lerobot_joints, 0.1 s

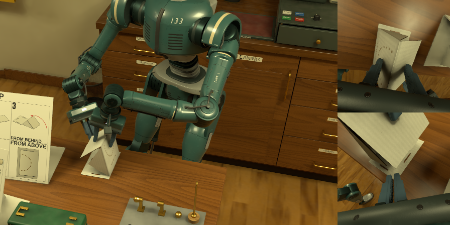R joints 21 24 -29 104 -123 74 -36, 467 -66 48, 24 63 -73, 94 -35 1, 5. L joints 63 19 -63 86 -114 91 81, 511 33 113, 7 -22 -97, 39 -89 23, 47. Torso joints 424. Base. Camera 1415 916 1202, -66 -44 -61, -58 82 3
{"right_j1.pos": 21.0, "right_j2.pos": 24.2, "right_j3.pos": -28.5, "right_j4.pos": 103.5, "right_j5.pos": -123.2, "right_j6.pos": 73.6, "right_j7.pos": -35.6, "right_grip.pos": 4, "left_j1.pos": 63.1, "left_j2.pos": 19.1, "left_j3.pos": -62.9, "left_j4.pos": 85.5, "left_j5.pos": -114.3, "left_j6.pos": 91.1, "left_j7.pos": 81.1, "left_grip.pos": 43, "t1.pos": 424.3, "forward.pos": 0.0, "left.pos": 0.0, "turn_left.pos": 0.0}

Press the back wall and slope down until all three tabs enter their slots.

{"right_j1.pos": 18.9, "right_j2.pos": 27.7, "right_j3.pos": -24.6, "right_j4.pos": 107.7, "right_j5.pos": -120.0, "right_j6.pos": 76.2, "right_j7.pos": -36.0, "right_grip.pos": 23, "left_j1.pos": 65.1, "left_j2.pos": 14.6, "left_j3.pos": -65.7, "left_j4.pos": 79.3, "left_j5.pos": -115.0, "left_j6.pos": 94.1, "left_j7.pos": 80.8, "left_grip.pos": 40, "t1.pos": 425.7, "forward.pos": 0.0, "left.pos": -0.1, "turn_left.pos": 0.0}
